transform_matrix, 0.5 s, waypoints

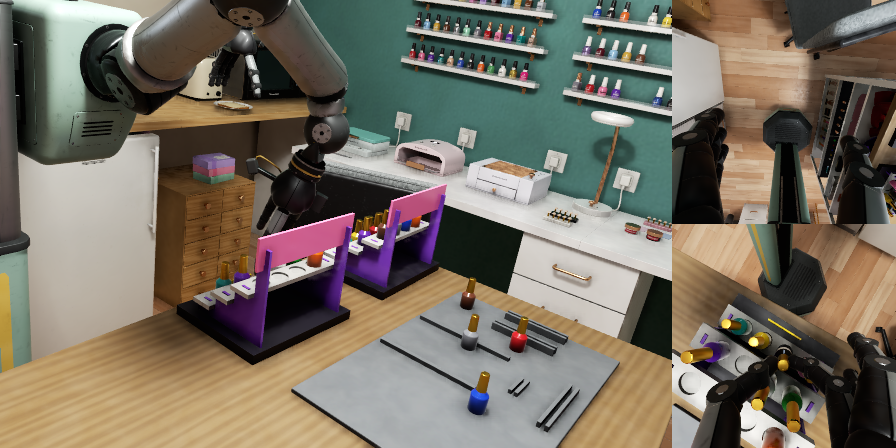R 198 -430 980, -20 29 -94, 83 56 0, 8, tips 0 -15 144, 23 78 145, 0 11 147, -23 77 145. L 586 78 1158, 0 0 -100, 0 -100 0, 126, tips 0 76 145, 23 -74 147, 0 -74 147, -23 -74 147. Base. Camera -537 -1091 1397, 77 54 -34, 61 -78 14
right matrix: -0.521 0.830 -0.198 0.198 0.778 0.557 0.289 -0.430 0.351 -0.004 -0.936 0.980; gripper: 0.008; thumb: 0.000 -0.015 0.144; index: 0.023 0.078 0.145; middle: 0.000 0.011 0.147; ring: -0.023 0.077 0.145
left matrix: 1.000 0.000 -0.003 0.586 0.000 -1.000 0.003 0.078 -0.003 -0.003 -1.000 1.158; gripper: 0.126; thumb: 0.000 0.076 0.145; index: 0.023 -0.074 0.147; middle: 0.000 -0.074 0.147; ring: -0.023 -0.074 0.147
base: 0.000 0.000 0.000

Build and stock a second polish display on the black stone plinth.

right matrix: -0.523 0.830 -0.193 0.197 0.780 0.558 0.284 -0.429 0.343 -0.002 -0.939 0.972; gripper: 0.000; thumb: 0.000 -0.003 0.139; middle: 0.000 -0.008 0.138
left matrix: 1.000 0.000 -0.002 0.585 0.000 -1.000 0.002 0.079 -0.002 -0.002 -1.000 1.158
